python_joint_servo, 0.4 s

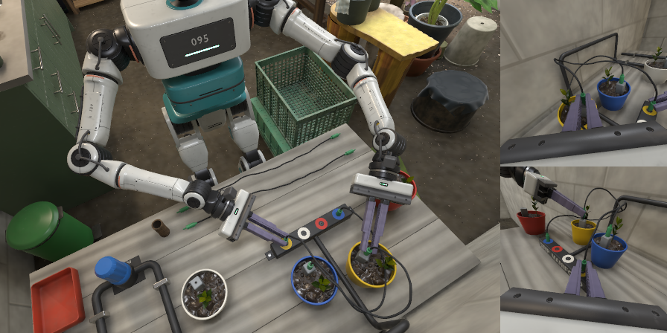R joints 62 31 -82 85 -138 19 28, 647 11 65, 64 64 -43, 71 -71 -1, 11. L joints 68 35 -68 56 -68 31 -47, 768 175 137, 70 -59 -42, -65 -76 0, 11. Torso joints 310. Camera 845 -121 804, -51 16 -84, 39 92 -6
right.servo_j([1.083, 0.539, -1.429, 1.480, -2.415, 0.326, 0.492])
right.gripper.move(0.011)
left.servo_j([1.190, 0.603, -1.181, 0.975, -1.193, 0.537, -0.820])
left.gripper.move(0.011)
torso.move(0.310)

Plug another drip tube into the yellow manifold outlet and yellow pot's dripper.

right.servo_j([1.098, 0.516, -1.481, 1.423, -2.355, 0.328, 0.460])
right.gripper.move(0.000)
left.servo_j([1.173, 0.562, -1.178, 0.895, -1.182, 0.571, -0.867])
left.gripper.move(0.000)
torso.move(0.309)
